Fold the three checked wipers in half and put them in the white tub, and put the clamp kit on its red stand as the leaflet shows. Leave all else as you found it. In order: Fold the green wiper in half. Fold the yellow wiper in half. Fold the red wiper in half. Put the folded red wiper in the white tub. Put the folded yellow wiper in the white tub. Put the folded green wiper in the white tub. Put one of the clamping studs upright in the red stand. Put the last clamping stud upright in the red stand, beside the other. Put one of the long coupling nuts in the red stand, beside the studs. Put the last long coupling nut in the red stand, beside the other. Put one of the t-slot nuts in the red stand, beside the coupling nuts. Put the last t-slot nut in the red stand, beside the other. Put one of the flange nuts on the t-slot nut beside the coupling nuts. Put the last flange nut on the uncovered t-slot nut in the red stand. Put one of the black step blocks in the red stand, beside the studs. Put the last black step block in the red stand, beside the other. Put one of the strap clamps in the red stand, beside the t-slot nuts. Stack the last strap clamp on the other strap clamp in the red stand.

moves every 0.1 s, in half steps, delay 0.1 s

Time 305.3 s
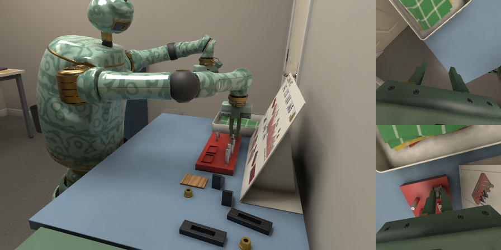C521 R547599486500600500596500472013e497539433 L522575556500600500409500458055e479532614

hold
hold
R499498498
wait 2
R498480501
R498462501
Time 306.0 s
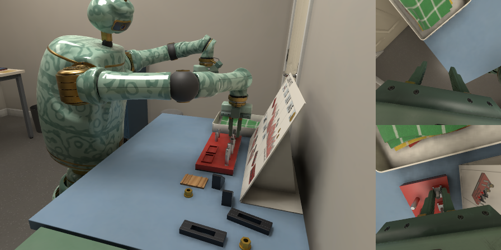C521 R547599486499600500596501472018e497539433 L522575556500600500409500458055e479532614

R496450498
R492450493500500500504
R484450484
R478452473500500500504
R470462455500502500500
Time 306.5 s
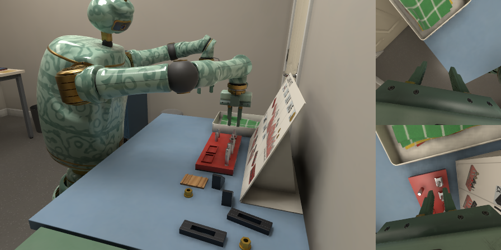C521 R545586484500600500596500472024e496532430 L522575556500600500409500458055e479532614

R462474441500506500500
R459486431501506502500
R457492425501506502504
R455496422498506501500
R455496422498506501500
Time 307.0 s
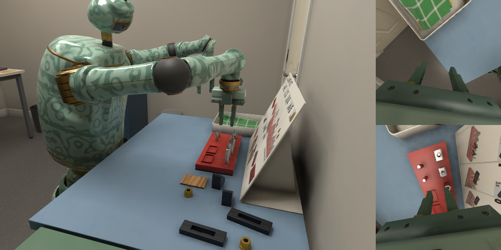C521 R535581467501600501595499468028e490528411 L522575556500600500409500458055e479532614

R455496422499506503500
R454500420501506502500
R456506419
R460510422
R460512422
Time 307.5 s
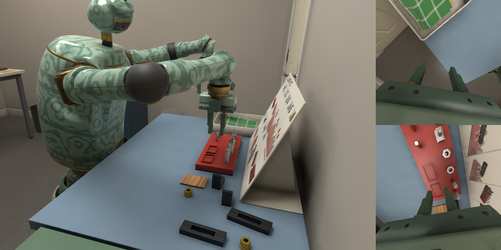C521 R524581446501600501593499464028e478528391 L522575556500600500409500458055e479532614

R460514422
R461516419
R462516421
R463514422
R462514425
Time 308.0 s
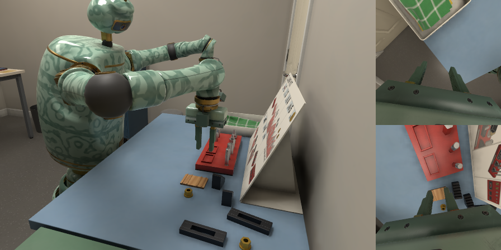C521 R514585424501600500593499464028e462532375 L522575556500600500409500458055e479532614

R463516427
R466520432
R472524438
R477528447
R481532458
